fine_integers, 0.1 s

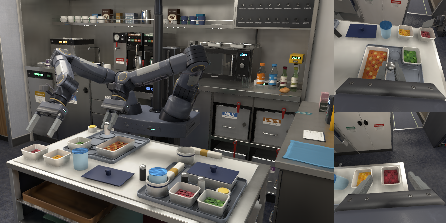R 693 -170 100, 70 -6 -71, -8 -100 0, 101. L 534 25 99, 66 -5 -75, -8 -100 0, 21. Base. Camera 1530 688 491, -90 -36 -26, -38 93 2
69268,-17042,9986,28690,-1194,11875,10118,53362,2503,9915,29089,-1181,11084,2112,0,0,0

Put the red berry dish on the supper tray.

69266,-17059,9985,28688,-1188,11875,10118,53626,429,7768,28982,-1470,11099,1634,4,-2,0
